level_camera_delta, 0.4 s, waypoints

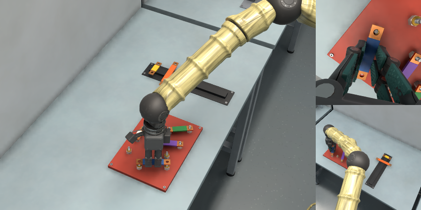R 22 1227 951, 0 100 -1, 0 1 100, 21. Base. Camera 1289, 2 72 70, 100 -3 0

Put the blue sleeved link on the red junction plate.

R500512500500499500491 B500500500
